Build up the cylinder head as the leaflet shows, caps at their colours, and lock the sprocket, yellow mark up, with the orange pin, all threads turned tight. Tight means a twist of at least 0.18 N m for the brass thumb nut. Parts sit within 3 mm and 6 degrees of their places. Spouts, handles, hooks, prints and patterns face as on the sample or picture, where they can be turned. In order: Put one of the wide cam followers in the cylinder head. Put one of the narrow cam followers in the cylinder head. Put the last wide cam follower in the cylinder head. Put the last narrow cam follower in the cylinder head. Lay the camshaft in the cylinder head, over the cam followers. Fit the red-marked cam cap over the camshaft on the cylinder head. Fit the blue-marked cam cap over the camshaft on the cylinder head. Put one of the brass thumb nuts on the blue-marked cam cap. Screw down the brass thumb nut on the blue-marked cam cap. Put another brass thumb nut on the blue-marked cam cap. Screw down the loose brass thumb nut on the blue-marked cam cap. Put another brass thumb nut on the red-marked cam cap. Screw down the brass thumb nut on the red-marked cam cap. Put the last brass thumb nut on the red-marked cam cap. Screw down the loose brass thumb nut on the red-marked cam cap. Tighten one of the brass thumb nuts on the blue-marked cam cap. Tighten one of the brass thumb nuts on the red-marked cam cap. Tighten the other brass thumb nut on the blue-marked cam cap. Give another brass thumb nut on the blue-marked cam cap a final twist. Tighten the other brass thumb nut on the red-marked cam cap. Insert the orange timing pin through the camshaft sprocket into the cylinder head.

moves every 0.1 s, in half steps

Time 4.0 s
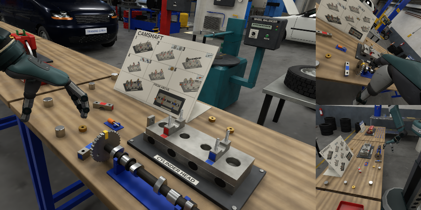C527 R443564362500600500593500537096t515488623i521606624m504606625e458434363

hold
Rm500498500
Ri498500500m500481499
Ri496500500m500456485
Ri495500500m501444462
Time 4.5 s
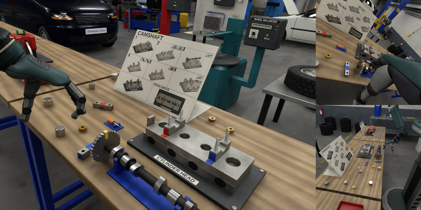C527 R443564362500600500593500537087t515488623i519605624m504575619e458434363

Ri496500500m502456456
Rm502480467
hold
Rm501498493
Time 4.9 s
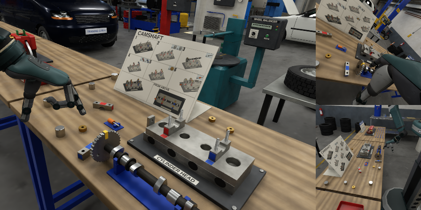C527 R443564362500600500593500537072t515488623i516605624m506544579e458434363

Rt500501501i500498501m500500495
R500496515498492499500t500511501i500483501m500500496
R500492539496478499500t500512501i500484501
R498488560495468496500t500513501i500487500
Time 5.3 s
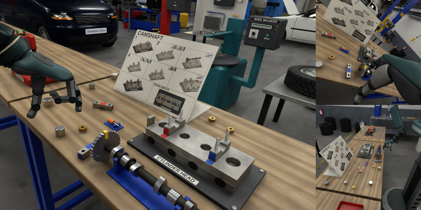C527 R444564365500600499590500544058t515494624i516591626m506544575e456432367

R494486569493464496500t500509501i499489500
R489486570493462496500i499487500
R485486570495464495500t500503498
R480486571495464495500t500507499i500495500
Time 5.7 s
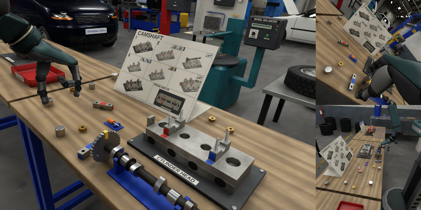C527 R442560381506600494573500568041t515505625i515577625m506544574e446426379

R476486572495464495500t500510500i501498500
R472486573495464495500t500511500
R468486572495462495500t500502500i501495500
R464486569496462493500t500511499i501486498m500500497
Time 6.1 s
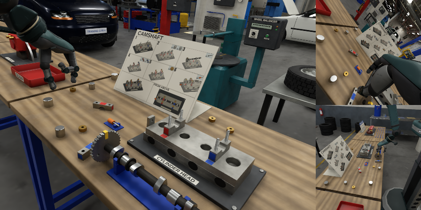C527 R437558394511599492555500584030t515514625i516576625m506544574e434420389

R462486570496464493500t500502500i500497500m500500499
R458486569498464493500t501513498i501492498m500500498
R454484568498464491500t500499500i499509501m500500502
R451484565498464491500
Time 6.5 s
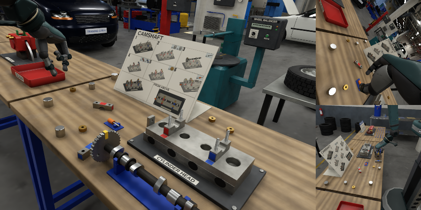C527 R428554410520598494527500596021t516521624i516571625m506544573e422415395

R450482563498464491500
R446482560499464489500
R444482559499464489500
R441482556501464490500
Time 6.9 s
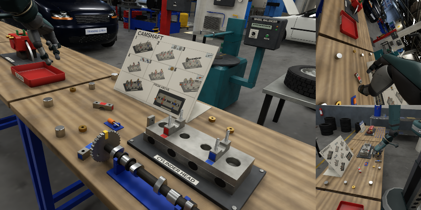C527 R419551421528596499503500600027t515518624i515576625m506544574e409411399

R439480556501466488500
R438480551501464488500
R437480549503466488500
R434478550504466486500
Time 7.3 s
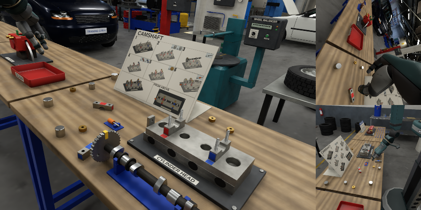C527 R407547433536593508478500597027t515518624i515576625m506544574e398408401

R432476550504466486500
R440478546505472489500
R453482543504480493500
R469488529501488496500
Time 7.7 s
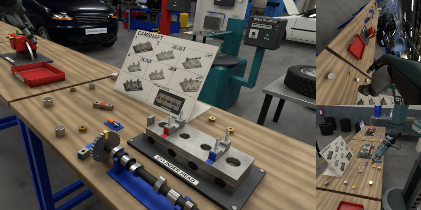C527 R395542443541589519458500591027t515518624i515576625m506544574e388405400

hold
R495498503
R498500499
hold
R500504500
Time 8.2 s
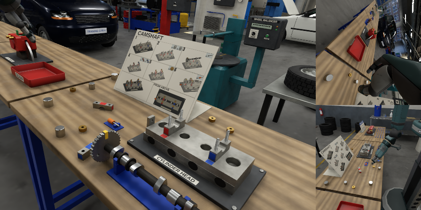C527 R393541445541589520456500590027t515518624i515576625m506544574e387405400

R500512500e500512500
R500522500e500524500
R501532498500500500500e500534500
R500542500e501542504
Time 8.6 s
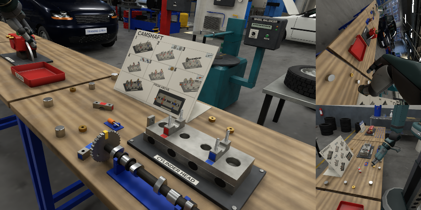C527 R393547445541589520456500590027t515518624i515576625m506544574e387409401

R500550500e500550506
R500548500e501548504
R500542500e500542500
R500538500e501540498
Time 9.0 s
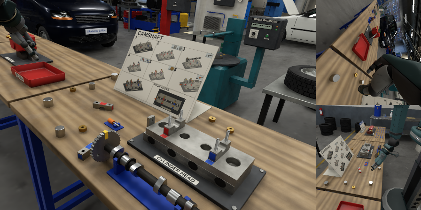C527 R393556445540589520456500590027t515518624i515576625m506544574e387419402

R501540498e500542500
R500540500e500540500
R500540500e500540500
R500538500e501540498
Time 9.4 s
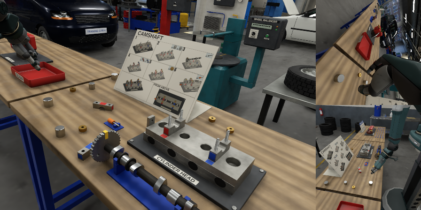C527 R393565445540589520456500590027t515518624i515576625m506544574e387428402

R501540498e500542500
R500538500e500540500
R500540500e500540500
R500540500e500542500
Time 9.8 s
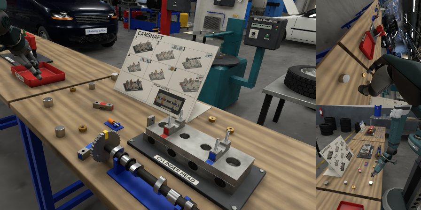C527 R393574445540589520456500590027t515518624i515576625m506544574e387437402

R500540500e500542500
R500538500e500540500
R500540500e500540500
R500540500e500540500
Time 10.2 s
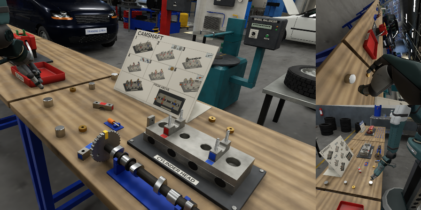C527 R393582445540589520456500590027t515518624i515576625m506544574e387445402

R500538500e501538498
R500536500e499536496
R500530500e500532492
R501520498e500522494
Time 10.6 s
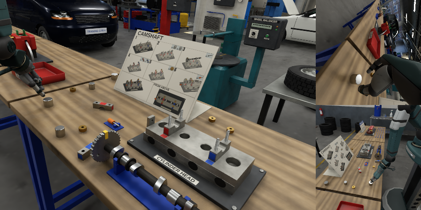C527 R393590445540589520456500590027t515518624i515576625m506544574e387453401

R501508498e501510496
hold
hold
hold
R502516509
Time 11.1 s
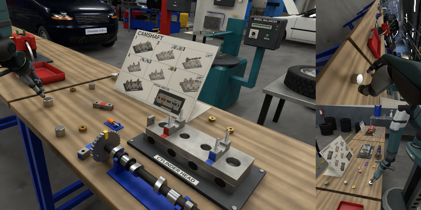C527 R393591445540589520456500590027t515518624i515576625m506544574e387454400

R504530516
R506536516500502500500
R507532512
R508526508
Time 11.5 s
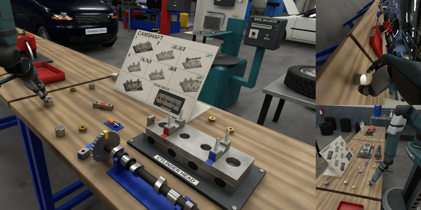C527 R394596448541589519456500590027t515518624i515576625m506544574e388460404

R509522505500502500500
R507514504
R502506501
hold
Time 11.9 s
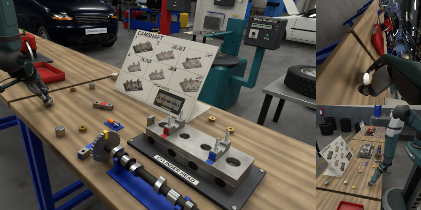C527 R396600449541589519457500590027t515518624i515576625m506544574e389464406

Rt500506500i500495500
hold
Ri500495500
Rt500504500i500495500
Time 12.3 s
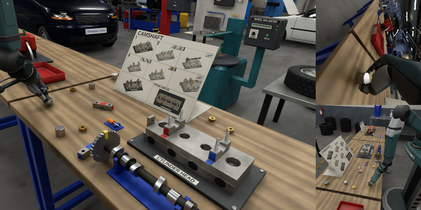C527 R395600449541589519457500590020t515523624i515572625m506544574e389464406

Rt500504500i500495500
Ri500495500
Rt500503499i500495499
Rt501511497i502488497m500500497
Rt501519495i502481494
Rt502521494i503481494m500500497
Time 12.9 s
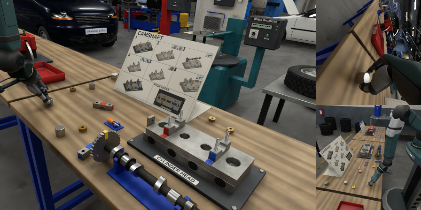C527 R395600449541589519457500590016t516525624i516568625m506544572e389464406

R500494500t501521494i502480494m500500497
R500468500i503480494m500500497
R500442500m500500497
R500434500m500500497
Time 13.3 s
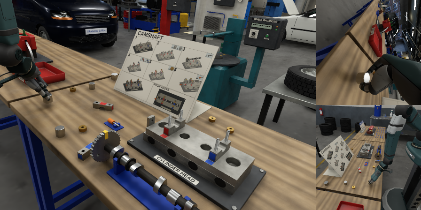C527 R395596449541589519457500590015t515525624i515568625m506544569e388458403

R501444498
R502468501m500500497
R502490501
Rm500500497
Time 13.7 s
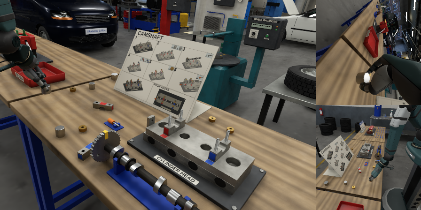C527 R395586449541589519457500590015t515525624i515568625m507544566e388451398

hold
B500500501
Rm500501498 B504500510
B512500526
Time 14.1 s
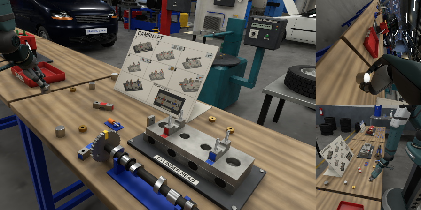C527 R394586450541589520456500590016t515525624i515568625m507544563e388451398

R499500502 B520501543
B526501557
R497500501 B528502563
B529502565
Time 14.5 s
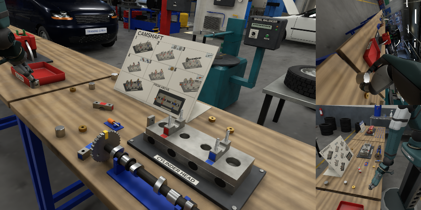C527 R376587461536589526441500581016t515525624i515568625m507545562e380451408

B527502560
B523501549
B516501534
R501498498 B507500516
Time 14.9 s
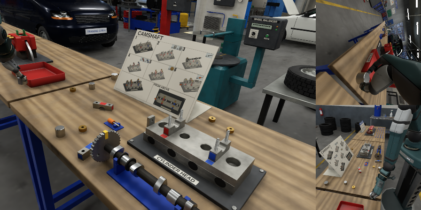C527 R362587468533589531431500572016t515525624i515568625m507545562e372451417

R502498497
hold
hold
hold
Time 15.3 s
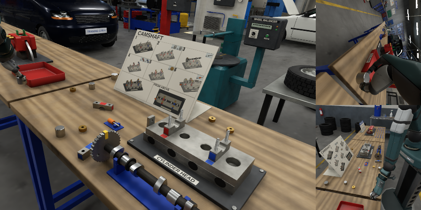C527 R363587468533589531431500573016t515525624i515568625m507545562e371451417

hold
hold
R520474506500504500500
R542452513500510500500
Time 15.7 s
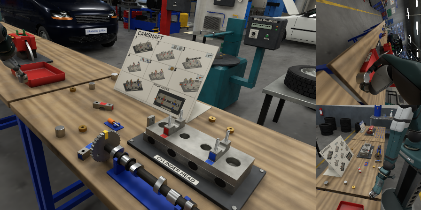C527 R365583469534589530433500574016t515525624i515568625m507545562e372450416

R567448518500516500500
R586456519500522500500
R598466519500524500500
R604474514500526500500
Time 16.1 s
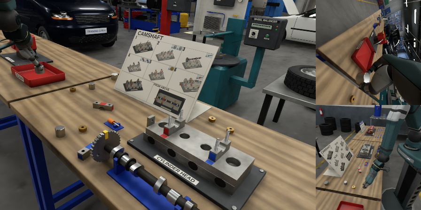C527 R383575472537589524445500584016t515525624i515568625m507545562e382442410

R608480507500526500500
R610482501501526498500
R610484497501524498500
R609486491500524500500
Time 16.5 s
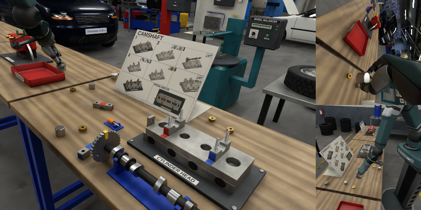C527 R405571472541589517462500592016t515525624i515568625m507545562e392440407

R608488486500526500500
R609490481500526500500
R608492476498524499500
R607492473499524497500
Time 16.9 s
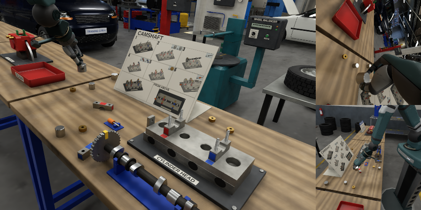C527 R427569468543590509479500598016t515525624i515568625m507545562e402439404

R606494467501524498500
R604494463500526500500
R601496459500524500500
R600496454501524498500
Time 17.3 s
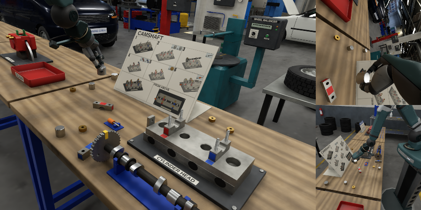C527 R448568460544590501498500600016t515525624i515568625m507545562e411439400

R598496450501524498500
R596496446500524500500
R594498442498524499500
R591500438498524499500
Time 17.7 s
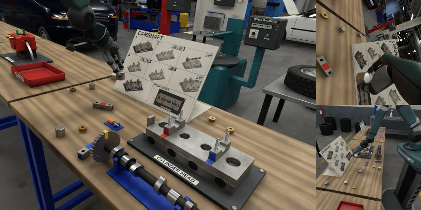C527 R468568448544589493515500599016t515525624i515568625m507545562e419439395

R588502433500524500500
R585502429500524500500
R582504427500524500500
R580504423500524500500
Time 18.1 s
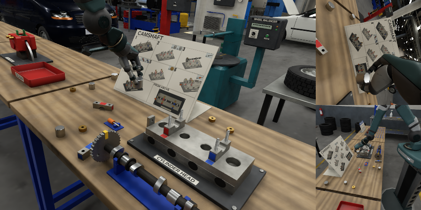C527 R485569434542590485533500594016t515525624i515568625m507545562e427440389

R575508420499524497500
R572510418499522497500
R567516415500522500500
R560522413500524500500
